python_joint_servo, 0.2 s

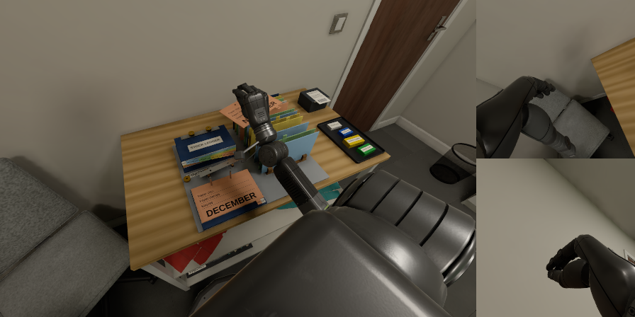R joints -7 21 12 114 47 17 -29, 483 -385 330, 98 -19 -4, 5 2 100, 0, tips 15 43 125, 24 52 126, 6 51 126, -10 41 64, -21 39 57. L joints 86 34 -50 97 58 -106 47, 524 173 441, 0 0 -100, -100 0 0, 96, tips 15 12 123, 21 -106 124, 4 -106 125, -13 -107 122, -28 -104 102. Torso joints 375. Base. Head -38 50. Camera 53 -48 663, 50 -40 -77, -62 -79 0
right.servo_j([-0.121, 0.371, 0.210, 1.987, 0.825, 0.292, -0.514])
right.gripper.move(0.000)
right.move_thumb(0.015, 0.043, 0.125)
right.move_index(0.024, 0.052, 0.126)
right.move_middle(0.006, 0.051, 0.126)
right.move_ring(-0.010, 0.041, 0.064)
right.move_little(-0.021, 0.039, 0.057)
left.servo_j([1.507, 0.586, -0.875, 1.693, 1.006, -1.847, 0.819])
left.gripper.move(0.096)
left.move_thumb(0.015, 0.012, 0.123)
left.move_index(0.021, -0.106, 0.124)
left.move_middle(0.004, -0.106, 0.125)
left.move_ring(-0.013, -0.107, 0.122)
left.move_little(-0.028, -0.104, 0.102)
torso.move(0.375)
base.move(0.000, 0.000, 0.000)
head.move(-0.664, 0.873)

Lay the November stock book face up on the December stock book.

right.servo_j([-0.137, 0.394, 0.244, 1.998, 0.851, 0.230, -0.497])
right.move_thumb(0.015, 0.044, 0.124)
right.move_index(0.023, 0.052, 0.125)
right.move_middle(0.006, 0.051, 0.125)
right.move_ring(-0.010, 0.040, 0.064)
